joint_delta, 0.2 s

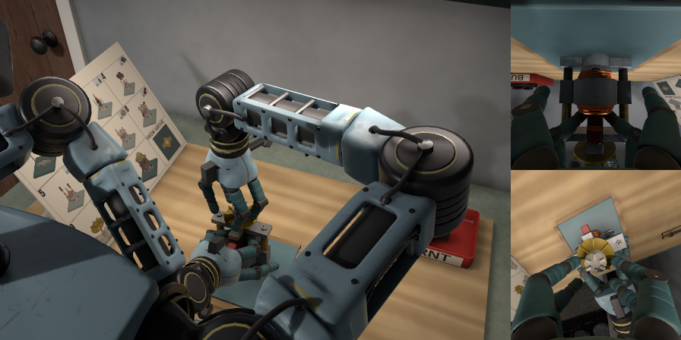R joints 103 31 -100 103 -80 85 9, 440 -74 190, 0 0 -100, -46 -89 0, 40, tips 18 -28 131, 19 28 131, -19 28 131, -19 -28 131. L joints 98 -15 -129 106 -147 90 -132, 441 -80 100, 89 -5 -45, 6 100 0, 112, tips 18 71 129, 19 -70 129, -19 -18 131, -19 16 131. Torso joints 754. Base. Camera -116 -324 780, 72 27 -64, 34 -94 -1

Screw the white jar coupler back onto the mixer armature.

R488525514515489512118501t500500500i500500500m500500500r500501500 L496500498496502492498500t500500500i500500500m500518493r500483493 B500500500
